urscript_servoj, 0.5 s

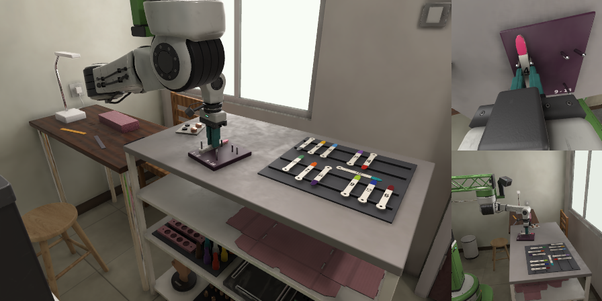R joints -92 76 100 111 -73 -86 -10, 649 217 887, 0 0 -100, -19 -98 0, 15. Torso joints 439. Base. Camera -81 -412 1321, 71 56 -44, 61 -79 -1
servoj([-1.6083, 1.3244, 1.7424, 1.9424, -1.2755, -1.5095, -0.1737])
rq_move(215)
set_torso([0.439])
set_base([0.000, 0.000, 0.0000])

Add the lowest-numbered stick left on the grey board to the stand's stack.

servoj([-1.6081, 1.3288, 1.7362, 1.9455, -1.2819, -1.5144, -0.1751])
rq_move(174)
